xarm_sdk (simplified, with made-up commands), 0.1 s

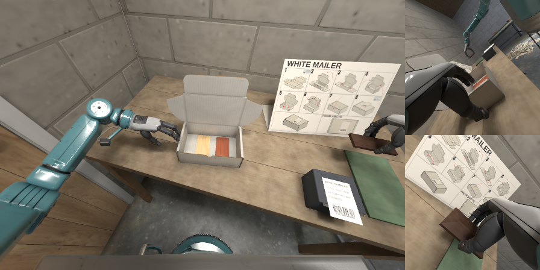R 435 -561 139, 3 -1 -100, 97 -26 4, 51, tips 15 10 124, 22 76 125, 4 75 125. L 474 130 90, -1 -47 -88, 2 88 -47, 72, tips 15 -3 125, 21 -90 126, 4 -90 126. Base. Head 0 52. Camera 158 0 520, 62 0 -78, 0 -100 0
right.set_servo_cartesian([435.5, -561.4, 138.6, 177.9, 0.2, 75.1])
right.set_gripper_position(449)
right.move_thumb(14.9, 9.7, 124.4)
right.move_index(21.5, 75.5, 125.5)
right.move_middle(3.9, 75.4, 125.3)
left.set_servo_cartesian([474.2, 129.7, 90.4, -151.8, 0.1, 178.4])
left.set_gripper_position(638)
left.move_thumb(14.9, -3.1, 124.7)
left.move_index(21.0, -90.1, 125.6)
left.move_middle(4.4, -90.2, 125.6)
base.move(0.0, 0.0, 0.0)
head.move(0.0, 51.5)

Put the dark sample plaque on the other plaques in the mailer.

right.set_servo_cartesian([442.3, -504.1, 137.6, 178.0, 0.0, 76.2])
right.set_gripper_position(317)
right.move_thumb(15.7, 29.6, 122.3)
right.move_index(20.9, 64.2, 123.7)
right.move_middle(4.0, 68.4, 123.8)
left.set_servo_cartesian([474.2, 129.8, 90.6, -151.8, 0.1, 178.4])
left.set_gripper_position(636)
left.move_thumb(14.9, -3.7, 124.7)
left.move_index(21.0, -89.8, 125.6)
left.move_middle(4.5, -89.9, 125.6)
base.move(-0.1, 0.1, 0.0)
head.move(0.1, 51.5)
